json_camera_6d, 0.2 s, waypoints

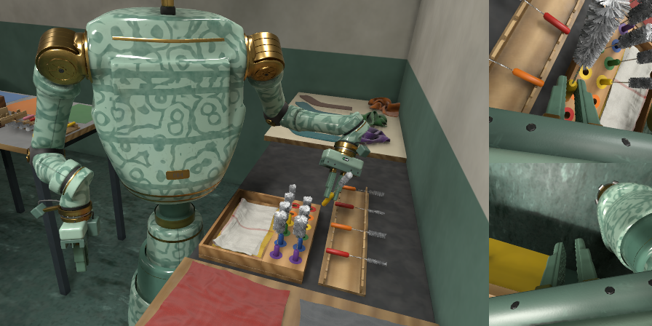R -380 236 856, -3 95 31, -19 -31 93, 15. L 247 91 1039, -33 94 -10, -94 -34 -9, 13. Base. Camera 646, 5 -90 -43
{"right": {"position": [-0.380, 0.236, 0.856], "rotation": [-0.982, 0.033, -0.184, -0.185, -0.308, 0.933], "gripper": 0.015}, "left": {"position": [0.247, 0.091, 1.039], "rotation": [0.120, -0.068, -0.990, -0.937, -0.338, -0.090], "gripper": 0.013}, "base": [0.000, 0.000, 0.000]}

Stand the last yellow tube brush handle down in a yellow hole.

{"right": {"position": [-0.380, 0.236, 0.856], "rotation": [-0.982, 0.033, -0.184, -0.185, -0.308, 0.933], "gripper": 0.015}, "left": {"position": [0.233, 0.093, 1.033], "rotation": [0.031, -0.177, -0.984, -0.939, -0.343, 0.032], "gripper": 0.009}, "base": [0.000, 0.000, -0.001]}
